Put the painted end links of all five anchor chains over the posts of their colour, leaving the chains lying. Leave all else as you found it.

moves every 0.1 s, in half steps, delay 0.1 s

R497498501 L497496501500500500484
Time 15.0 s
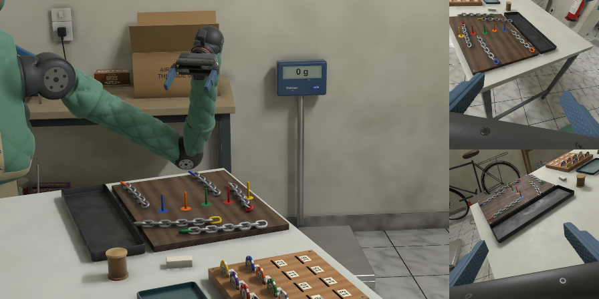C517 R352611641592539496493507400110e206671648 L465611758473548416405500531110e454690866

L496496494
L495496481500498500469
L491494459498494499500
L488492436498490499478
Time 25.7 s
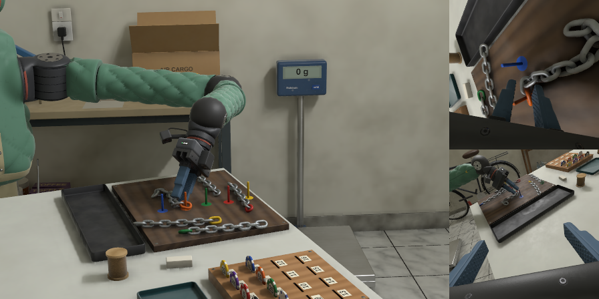C517 R352611641592539496493507400110e206671648 L467651645470575441535566567025e489624803

L499482508500500500507e500492496
L501466513
L499452517500496500500
L500446526500482500500
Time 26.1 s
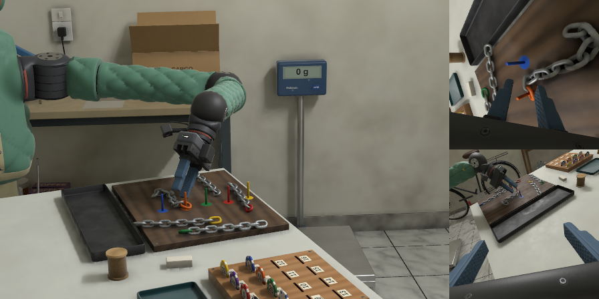C517 R352611641592539496493507400110e206671648 L468646647470575441534566567032e489620805

L503446534500466500500
L508460542500448500500
L509474545501434498500
L512484550503426499500
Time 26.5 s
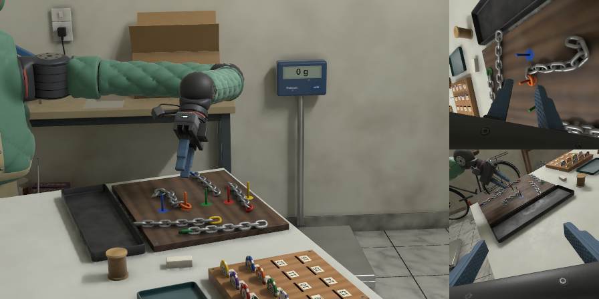C517 R351611641592539496493507400110e206671648 L470637656494575435507566575032e490615816

L512492555508422501500
L513498557511420505500
L514500566518412510500
L512500574525406517500
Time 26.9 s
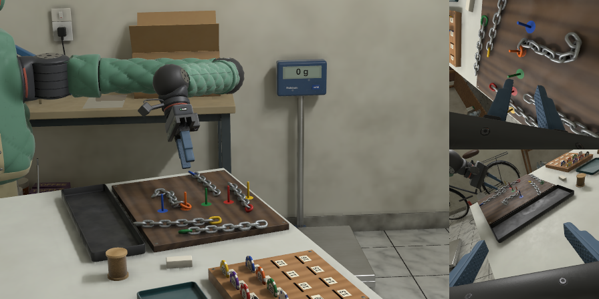C517 R351611641592539496493507400110e206671648 L473637667525579444466561572032e490613818

L507500577527406524500
L501502576524408530500
L498502577520406534500
L496506572515406537500
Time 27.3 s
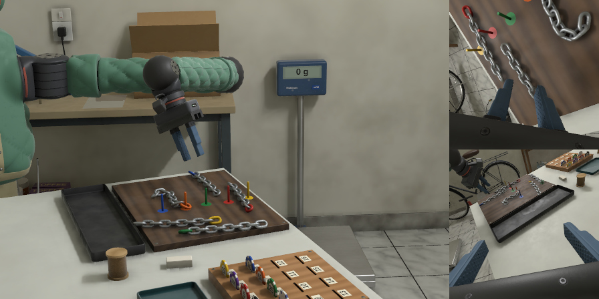C517 R352611641592539496493507400110e206671648 L475638683534593483415538536032e490611813

L492516560508408538500e501508503
L492524551502412538500
L493528538498424532500
L493532527496438524500
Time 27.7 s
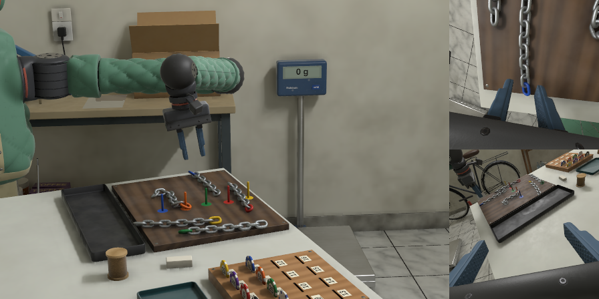C517 R352611641592539496493507400110e206671648 L474643696509600502406509467032e490614818

L493524517496460516500
L496514509496480509500
L496502505498492504500
L497498501
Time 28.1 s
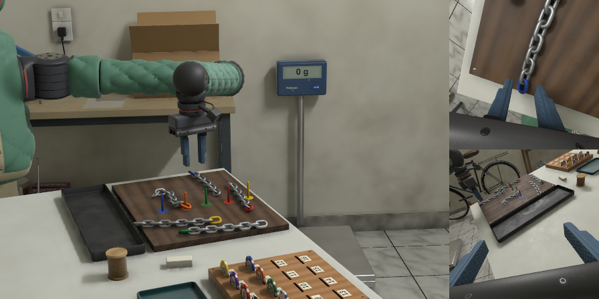C517 R351611641592539496493507400110e206671648 L473648699500600500414500449032e490616821

hold
hold
L497504501
L497512501
L498520499499498502500
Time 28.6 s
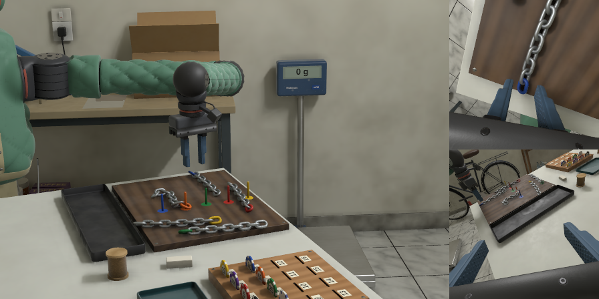C517 R352611641592539496493507400110e206671648 L473649699500600500414500449032e490616822

L498526499
L500524500
L497518501
L497510501
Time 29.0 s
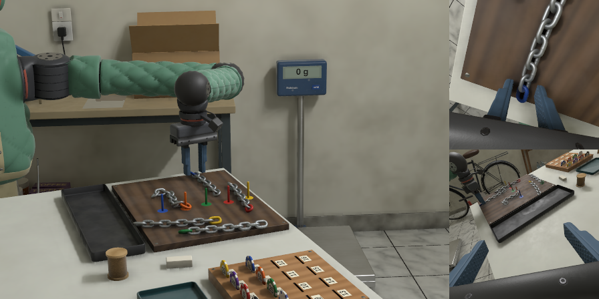C517 R352611641592539496493507400110e206671648 L473654698499600500415499448032e490618823

L497502501500500500468
hold
hold
hold
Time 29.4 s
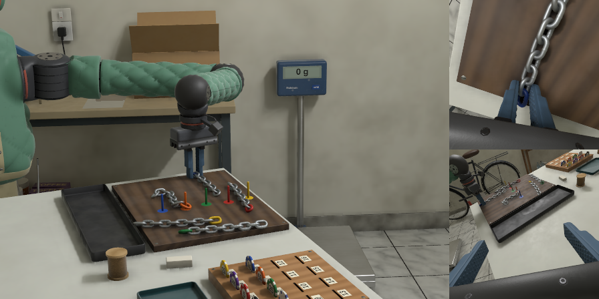C517 R352611641592539496493507400110e206671648 L473656698499600500415499448014e490618823

hold
L501488498
L502478494501502498500
L505462489503508493500
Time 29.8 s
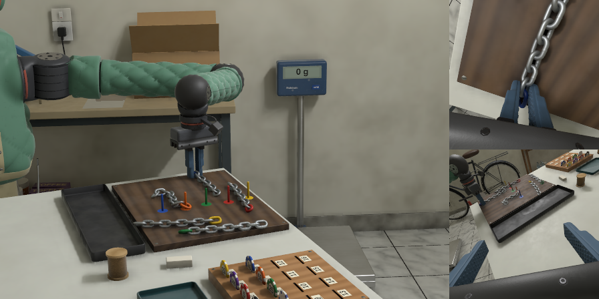C517 R352611641592539496493507400110e206671648 L474655698499600500415499448013e490618822

L507448483505514487500
L512432477507522479500
L518418473508530471500e499464439
L515412469510538461500
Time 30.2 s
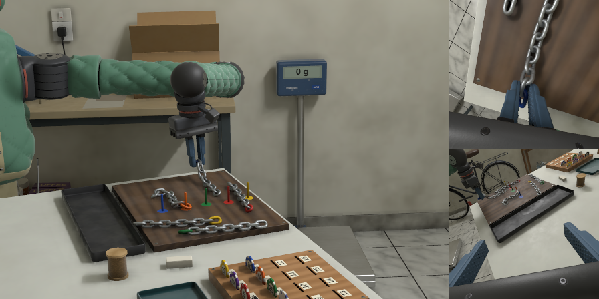C517 R352611641592539496493507400110e206671648 L476643694512599504409512461013e490612812

L508410466511546453500
L492420462508552449500
L473434461505554452500e495464461
L451454462502556460500e494452474
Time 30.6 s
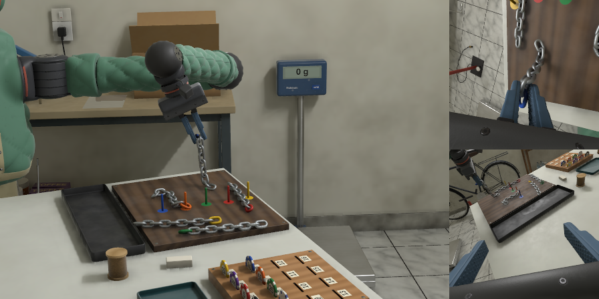C517 R352611641592539496493507400110e206671648 L477625686546589499411545495013e489603803

L432468461499558467500e495462481
L412480461495558476500e496484479
L400492458495558485500e497496477
L401500457498560495500
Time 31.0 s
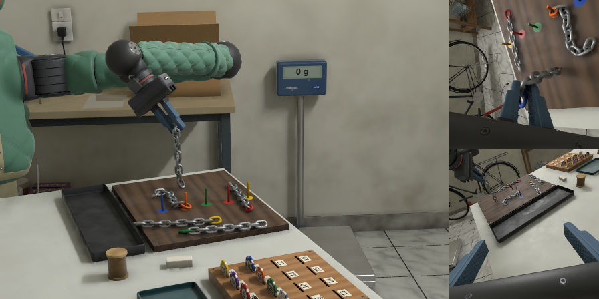C517 R351611641592539496493507400110e206671648 L461620677559577475430564530013e488597800

L410508456500558500500
L429518453499558502500e502532486
L452530450499558502500
L478542448499556502500
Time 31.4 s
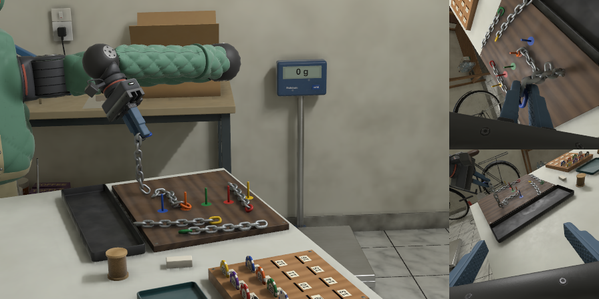C517 R351611641592539496493507400110e206671648 L445622668547576454447566554013e488600797

L498550447497552501500
L516554446497548503500
L529554447498544504500
L533546451499538502500
